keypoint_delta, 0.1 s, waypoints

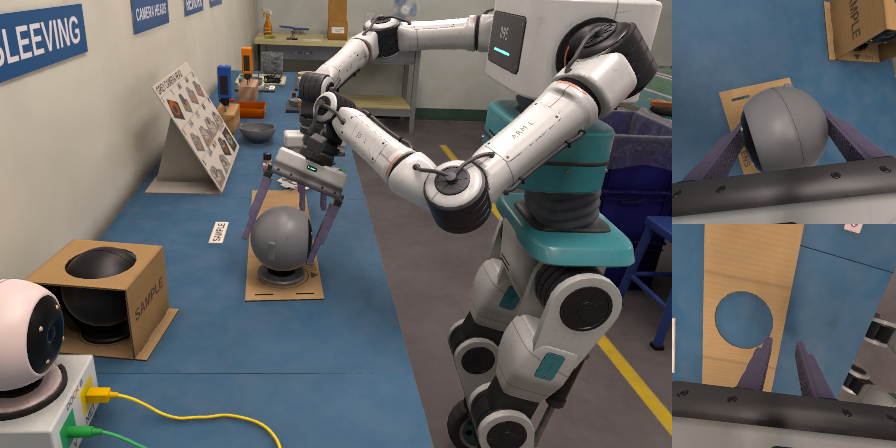R -33 472 1176, 0 100 0, 99 0 16, 36. L -85 449 912, -36 89 -28, -93 -36 3, 112. Base. Camera 517, 2 40 91, 100 -4 0

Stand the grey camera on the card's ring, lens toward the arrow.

R500500500500499499500499499 L501504499484494504513506500 B500500500
